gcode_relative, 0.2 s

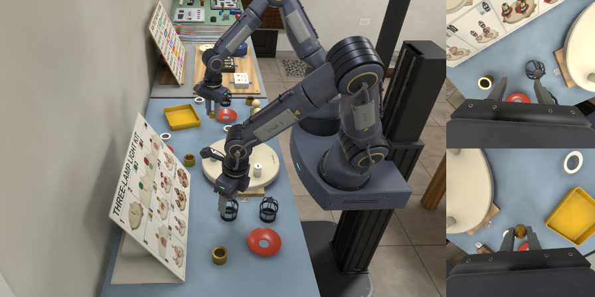R 463 -229 104, 0 0 -100, 82 -58 0, 25. L 434 256 113, 9 -7 -99, -56 -83 1, 58. Base. Camera 504 967 854, -6 -79 -61, -100 5 2

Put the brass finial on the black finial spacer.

T1 G91 G1 X-18.6 Y41.3 Z5.7 A-0.1 B-0.1 C8.4 S13.1
T2 G91 G1 X10.3 Y42.8 Z-7.4 A0.8 B1.5 C0.0 S58.1
